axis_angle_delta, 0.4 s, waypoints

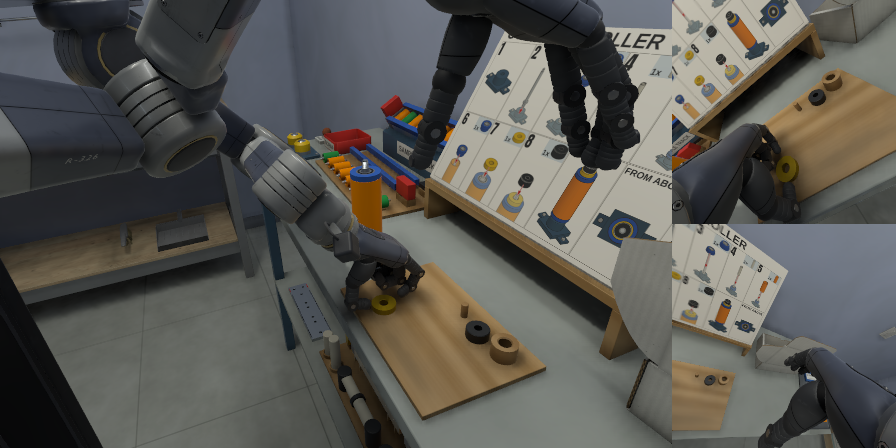R 491 -57 307, 0 0 -100, 100 0 0, 96, tips 15 -12 123, 21 106 124, 4 106 125, -13 107 122, -28 104 102. L 416 130 13, 0 -1 -100, -92 -39 0, 28, tips 16 -17 107, 16 -77 108, 6 -43 74, -10 -40 66, -21 -39 60. Base. Camera 379 -351 412, -4 88 -48, 100 1 -7

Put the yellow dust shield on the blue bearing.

right position: 0.1 0.0 0.0; rotation: 0.57 -0.80 0.20 0.1
left position: 0.1 0.0 -0.6; rotation: -0.37 -0.16 0.91 0.7; gripper: 2.8; thumb: 0.0 -0.1 0.1; index: 0.0 0.0 0.0; middle: 0.0 0.0 -0.1; ring: 0.0 0.0 0.0; little: 0.1 0.0 0.0
base: -0.1 0.0 0.0
